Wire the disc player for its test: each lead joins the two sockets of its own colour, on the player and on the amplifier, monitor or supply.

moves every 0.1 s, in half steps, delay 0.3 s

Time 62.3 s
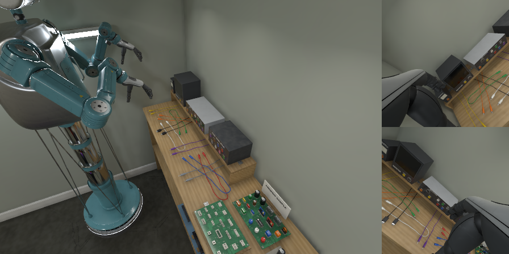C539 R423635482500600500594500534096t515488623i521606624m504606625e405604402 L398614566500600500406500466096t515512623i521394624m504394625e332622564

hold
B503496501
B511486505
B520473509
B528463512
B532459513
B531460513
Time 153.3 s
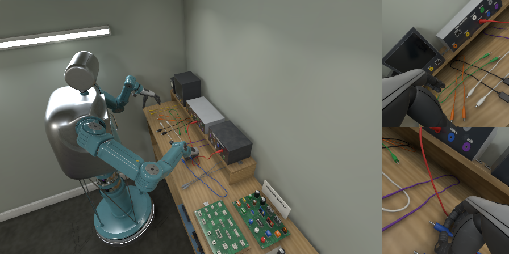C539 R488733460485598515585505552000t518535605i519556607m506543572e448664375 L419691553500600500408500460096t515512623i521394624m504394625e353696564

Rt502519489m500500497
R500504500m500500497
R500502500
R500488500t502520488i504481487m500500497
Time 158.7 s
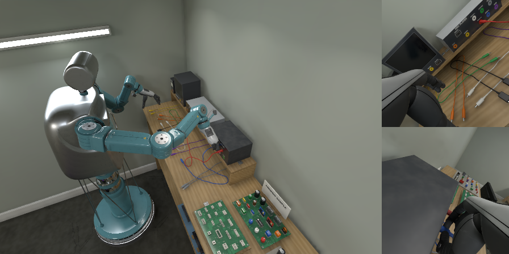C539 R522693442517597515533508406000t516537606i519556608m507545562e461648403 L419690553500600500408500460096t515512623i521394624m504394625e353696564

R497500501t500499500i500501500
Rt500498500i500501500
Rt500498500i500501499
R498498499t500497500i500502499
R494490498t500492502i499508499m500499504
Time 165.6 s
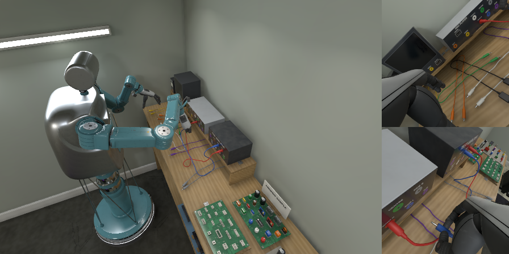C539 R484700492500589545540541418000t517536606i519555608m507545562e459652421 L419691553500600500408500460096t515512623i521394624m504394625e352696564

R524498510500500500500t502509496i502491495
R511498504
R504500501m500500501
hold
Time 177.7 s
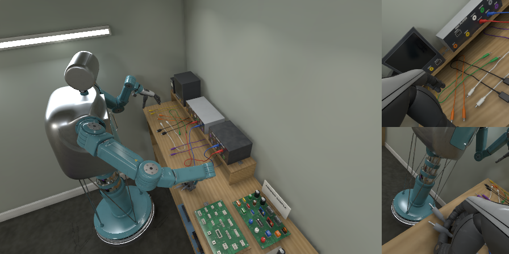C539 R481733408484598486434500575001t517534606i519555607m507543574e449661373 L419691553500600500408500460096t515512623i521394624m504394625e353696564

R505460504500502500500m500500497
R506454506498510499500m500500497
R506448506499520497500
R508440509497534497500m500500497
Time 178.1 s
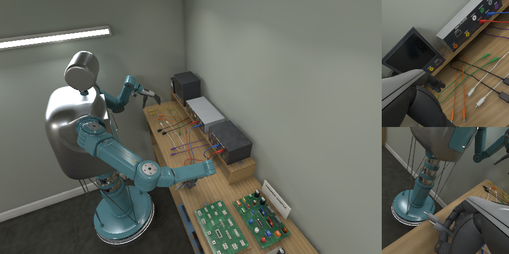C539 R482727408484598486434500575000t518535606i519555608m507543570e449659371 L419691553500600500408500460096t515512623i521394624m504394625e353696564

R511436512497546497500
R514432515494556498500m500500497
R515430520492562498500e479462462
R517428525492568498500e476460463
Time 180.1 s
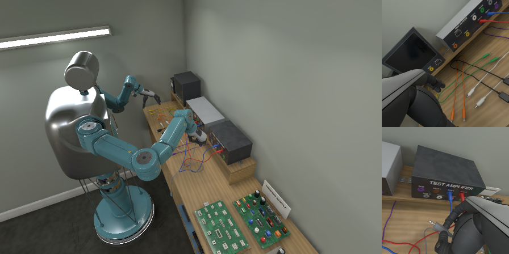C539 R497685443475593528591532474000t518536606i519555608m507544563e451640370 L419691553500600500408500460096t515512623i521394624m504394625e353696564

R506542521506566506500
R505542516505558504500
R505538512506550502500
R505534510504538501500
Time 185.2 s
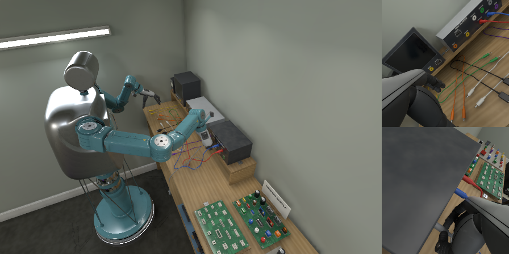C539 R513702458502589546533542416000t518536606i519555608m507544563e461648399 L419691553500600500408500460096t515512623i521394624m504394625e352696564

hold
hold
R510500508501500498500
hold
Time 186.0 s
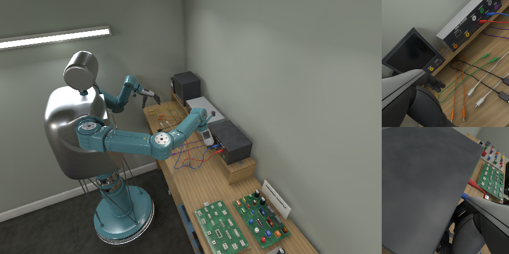C539 R515702459503589545532542415000t516536605i519555608m507544563e461648402 L419690553500600500408500460096t515512623i521394624m504394625e352696564

Rt500498500i500501500
Rt500498500i500501499
R497500501t500497499i500502499
R496492494t500492501i499509499m500499504
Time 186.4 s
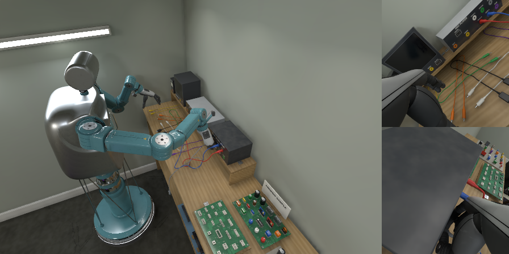C539 R515702459503589545532542415001t516535606i519557609m507544563e461648401 L419691553500600500408500460096t515512623i521394624m504394625e352696564

R491484489t501493501i499510499m500500506
R486484485t501497501i499507500m500500506
R480488483t501501500m499500506
R474492483m499500505
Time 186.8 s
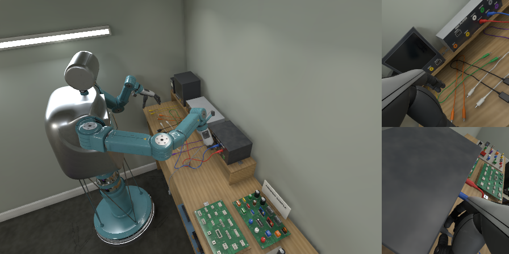C539 R514701458503589545533542415009t516529606i518563607m507544565e461648400 L419691553500600500408500460096t515512623i521394624m504394625e352696564

R468492481
R462490481m500500502
R458490482499498502500e493492464
R453490483497490501500i499499500
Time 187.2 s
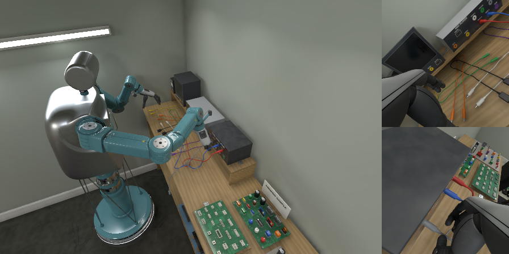C539 R510698455503589545533542415012t517528606i517567607m506544573e460647395 L419691553500600500408500460096t515512623i521394624m504394625e352696564

R451490484498480499500i500499500
R447492487496466499500i500498500
R446494491494454498500
R445496495493444496500
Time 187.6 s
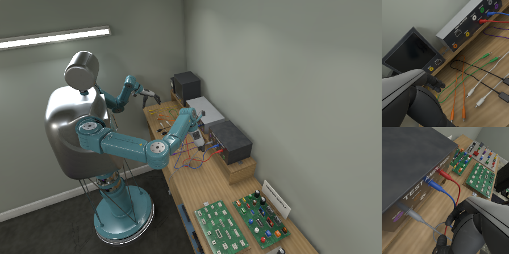C539 R500696451501590545536541416012t517528606i517567608m506543574e459646388 L419691553500600500408500460096t515512623i521394624m504394625e353696564

R444498497494436494500
R445502501494428494500
R446504505494424494500e485490463
R446506510497420491500
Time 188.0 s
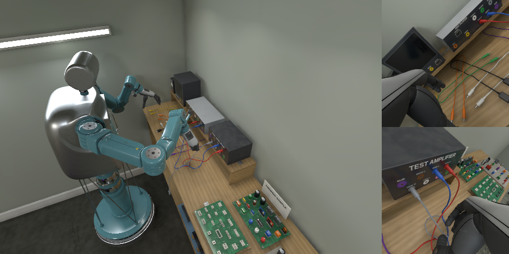C539 R489695449489591539564536433011t517529606i517566608m506543574e456645379 L419691553500600500408500460096t515512623i521394624m504394625e353696564

R448508510497416489500
R451514514499412489500
R455518517501410490500
R458522520504410489500
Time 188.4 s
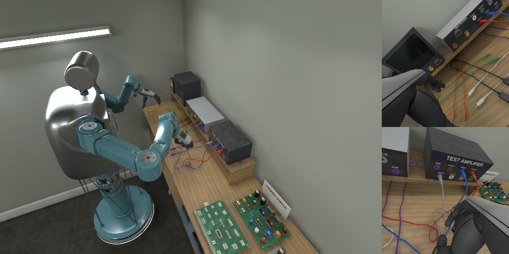C539 R477696450477594526593529477011t517529606i517566608m506543574e452644372 L419691553500600500408500460096t515512623i521394624m504394625e353696564

R460524520506410489500e487502481
R466528520508410490500e490500486
R472530520509410490500
R479532520511412493500
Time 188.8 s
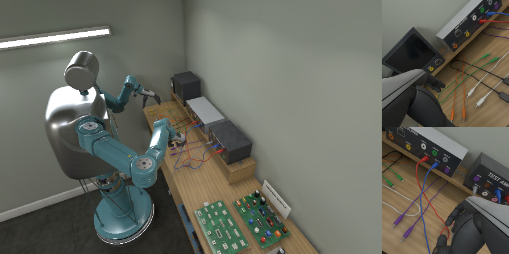C539 R467700453474596510590521538011t517529606i517566608m506543574e449646366 L419691553500600500408500460096t515512623i521394624m504394625e353696564

R483536520510416495500
R489538520510420495500
R492538518511422497500
R497538516511428499500
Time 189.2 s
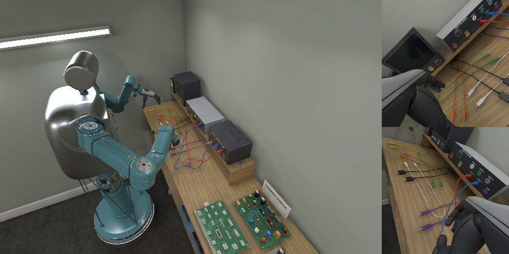C539 R462706457476597500550512586011t517529606i517566608m506543574e448647365 L419691553500600500408500460096t515512623i521394624m504394625e352695564

R501538515511434499500
R506538515508442501500
R508536513506452500500
R510534509504466499500
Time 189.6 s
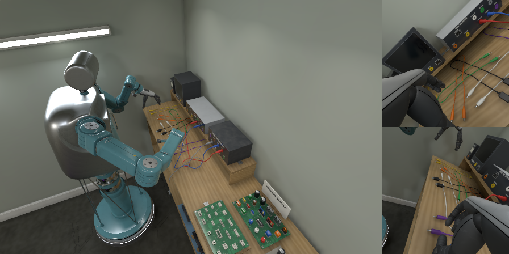C539 R460714461479598495499505600011t517529606i517566608m506543574e451652372 L419691553500600500408500460096t515512623i521394624m504394625e352695564

R510530508502480501500
R509526505
R509522505e503504511
hold
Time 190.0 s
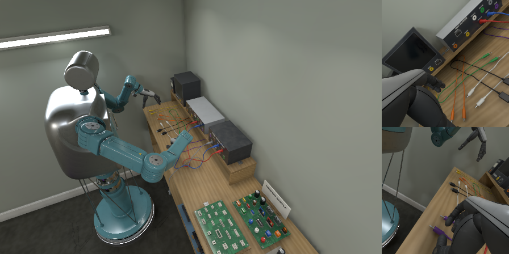C539 R462722463480598493469500595011t517529606i517566608m506543574e453658381 L419691553500600500408500460096t515512623i521394624m504394625e352695564

R502504501
hold
hold
R493514516
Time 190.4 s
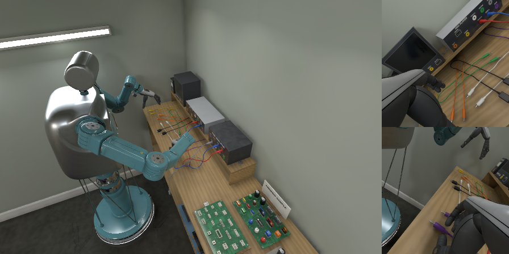C539 R464725464480598493468500595011t517529606i517566608m506543574e454660384 L419691553500600500408500460096t515512623i521394624m504394625e352696564

R485528533
R486534529
R494530513
R499524502
R500516500t500502500i500497500
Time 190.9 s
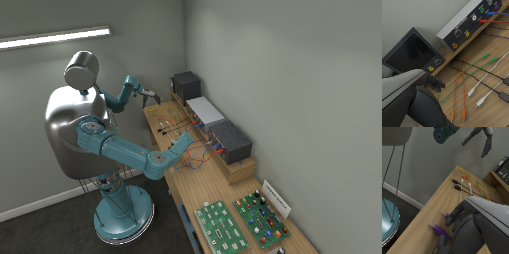C539 R462729468480598493468501595011t517529606i517566608m506543574e454662387 L419691553500600500408500460096t515512623i521394624m504394625e352696564

R500508500t501504500i501495500
R500504500
Ri500495500
Rt500502500i500495500
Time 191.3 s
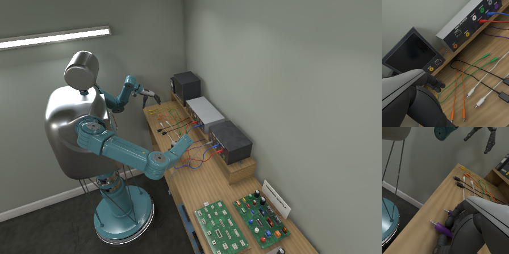C539 R461733469480598493468500595010t517529606i518565608m506543574e454664389 L419691553500600500408500460096t515512623i521394624m504394625e352696564

Rt499502500
Rt500503500i501496500
R500504500500500500500t500503500i501496500
Rt500502499i500497499
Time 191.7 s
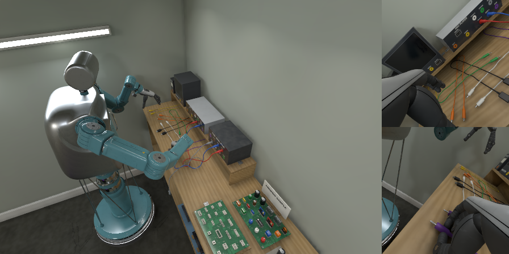C539 R461733469480598493468500595003t518533606i518559607m506543574e454664389 L419691553500600500408500460096t515512623i521394624m504394625e352696564

R499504497t501510495i502491494m500500498
R499504497500500500500t502517490i503485489m500500497
Rt502518489i503483488m500500497
Rt502519490i503483490m500500497
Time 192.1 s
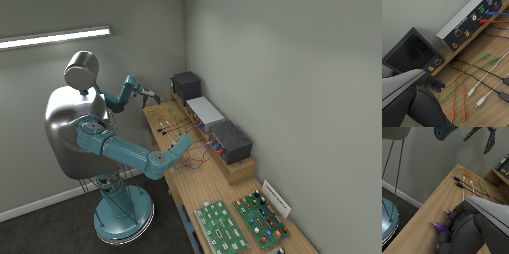C539 R461733469480598493468500595001t518534606i519557607m506543574e454664389 L419691553500600500408500460096t515512623i521394624m504394625e352696564

Rt502517492i503484491m500500497
Rt502513494i502487493m500500497
Rt502515492i503485491m500500497
Rt503517490i504483489m500500497
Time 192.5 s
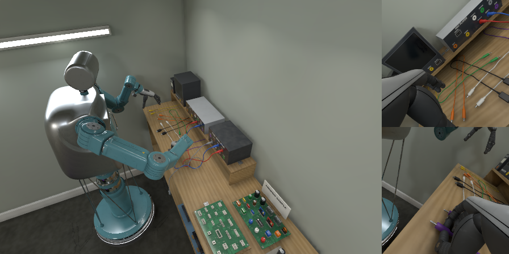C539 R461734469480598493468500595000t518536605i519556606m506543570e454665389 L419691553500600500408500460096t515512623i521394624m504394625e352696564

Rt503518489i504482488m500500497
Rm500500497
R501496498
R503488499m500501498
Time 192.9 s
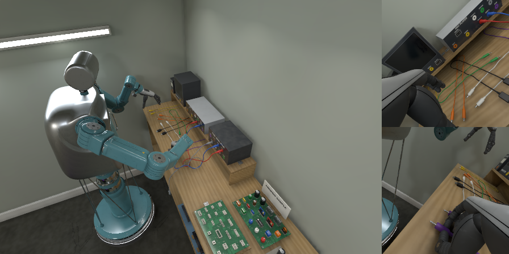C539 R461733469480598493468500595000t518536605i519556607m506544566e454664389 L419691553500600500408500460096t515512623i521394624m504394625e352696564

R502476501t502517490i503484489
R501468503t502513493i503487492m500501498
R504462501t501509496i502491495m500501498
R508456501500504500500t501507497i501492496e509474492
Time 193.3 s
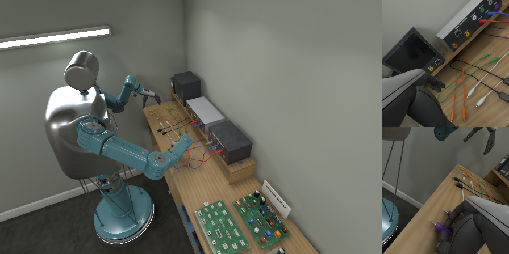C539 R462732469480598493468500595000t518536605i519556607m506544563e454664389 L419691553500600500408500460096t515512623i521394624m504394625e352696564

R510446501498518499500e506466481
R513442500496534499500t501508496m500500501e503462472
R518436497494548500500
R522434497492556499500t501511494i502490494
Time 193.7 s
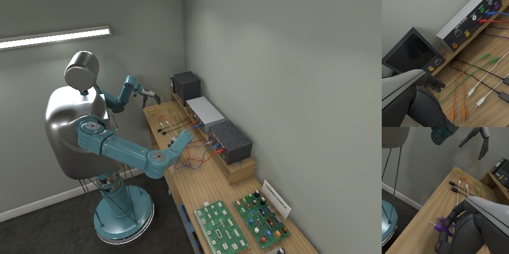C539 R463723469480598493470500596000t518535606i519556608m506545561e455660387 L419691553500600500408500460096t515512623i521394624m504394625e353696564

R527430496489564501500t502513493i503488493
R530430493489572503500t502515492i503487491
R533432490491578503500t502516491i503485490
R538436487490582505500t503518489i504483488
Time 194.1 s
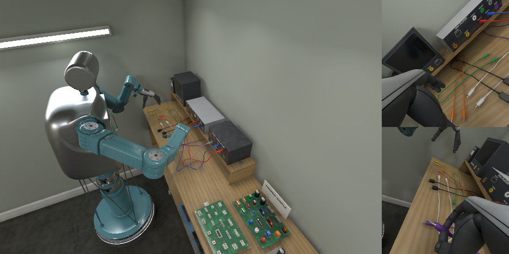C539 R467710469479598496505506600000t518535606i519556607m506545562e455652381 L419691553500600500408500460096t515512623i521394624m504394625e353696564

R541442484489588507500t503519488i504482487e499460489
R544448481491590510500t503520488i504481487e502464501
R545458479492592510500e504472508
R545466477494594511500e506478513
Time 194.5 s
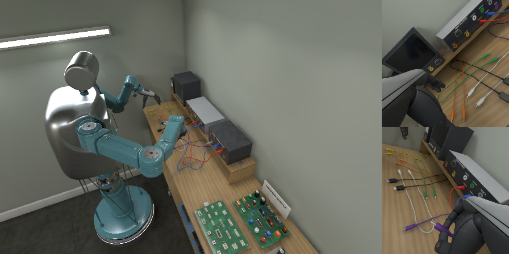C539 R474696466475597501557514581000t518536605i519556607m506545562e454643376 L419691553500600500408500460096t515512623i521394624m504394625e353696564

R545476477496594511500
R543484476498592514500
R541494478499592515500
R537502478500590513500
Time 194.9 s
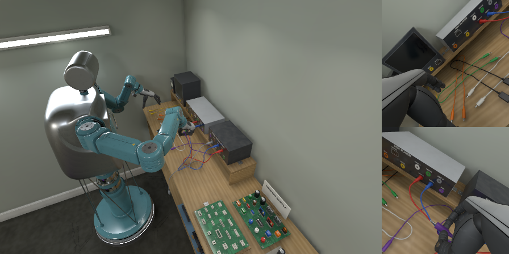C539 R483688462473595514593523527000t518536606i519556608m506545562e455637377 L419691553500600500408500460096t515512623i521394624m504394625e352695564

R533508481503584511500e509498524
R530512487505580510500e510498528
R524516491506576508500
R519520494506570506500
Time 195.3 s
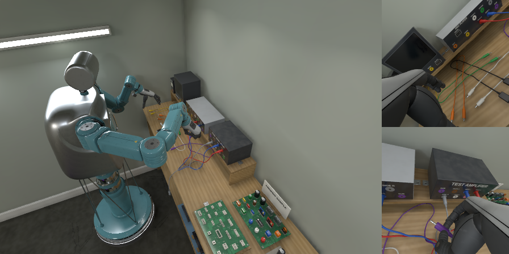C539 R491687458478593530588532466000t518536606i519556608m506545562e457636381 L419691553500600500408500460096t515512623i521394624m504394625e353696564

R516520497505562504500
R513520500505554504500
R507518504503540503500
R509514505504528501500
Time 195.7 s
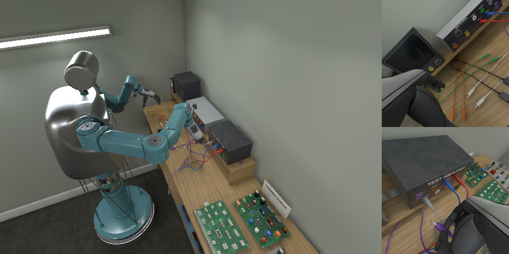C539 R497690457492590543557539428000t518536606i519556608m506545562e459637386 L419691553500600500408500460096t515512623i521394624m504394625e352696564

R523506512t502516491i504484489
R537502516500504500500t502512494i503487492m500500499
R535500516t501508496i502490494
R524500510t501511495i502488493e503492516
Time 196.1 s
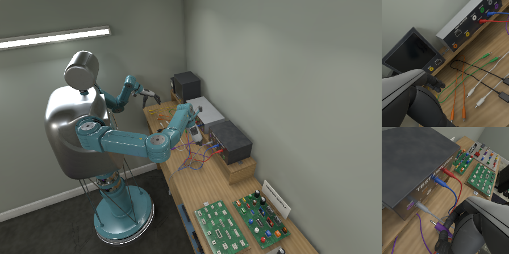C539 R500693458503589546536542417000t518536606i519556608m506545562e460639390 L419691553500600500408500460096t515512623i521394624m504394625e352696564

R511500504t501511495i502489493
Rt501509496i502490494m500500501
hold
hold
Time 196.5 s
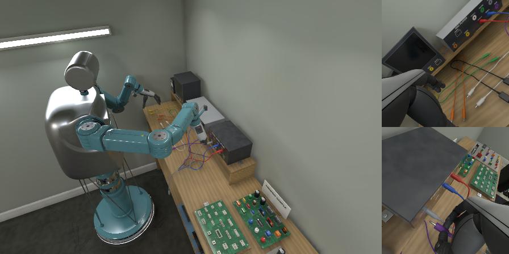C539 R506693460503589546535542416000t518535606i521555608m506545562e461639396 L419691553500600500408500460096t515512623i521394624m504394625e353696564

hold
hold
Rt503510495
hold
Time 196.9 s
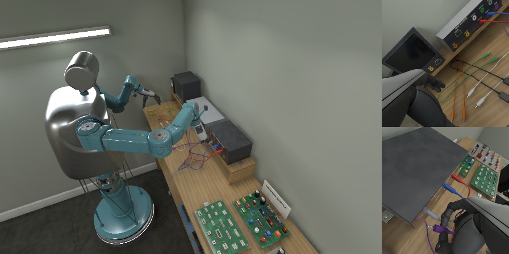C539 R506693460503589546535542416000t517535606i525554607m506545562e461639396 L419691553500600500408500460096t515512623i521394624m504394625e353696564

R500500500499506504500
R503500503493518515500
R503498503488528525500t504510495i496490494
R503498503486534531500
R499498502488532530500t505512493i497489492
